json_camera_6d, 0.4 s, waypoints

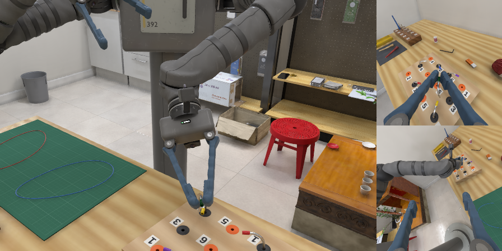R -149 -234 771, 69 72 -7, -69 63 -36, 124. L 21 126 555, 16 88 -45, -97 21 7, 5. Camera 516, 2 -89 -45
{"right": {"position": [-0.149, -0.234, 0.771], "rotation": [0.217, -0.300, -0.929, -0.686, 0.630, -0.364], "gripper": 0.124}, "left": {"position": [0.021, 0.126, 0.555], "rotation": [-0.161, -0.427, -0.890, -0.975, 0.211, 0.075], "gripper": 0.005}}

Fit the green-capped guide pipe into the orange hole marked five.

{"right": {"position": [-0.149, -0.234, 0.771], "rotation": [0.217, -0.299, -0.929, -0.687, 0.629, -0.363], "gripper": 0.124}, "left": {"position": [0.033, 0.121, 0.555], "rotation": [-0.328, -0.479, -0.814, -0.939, 0.071, 0.336], "gripper": 0.000}}
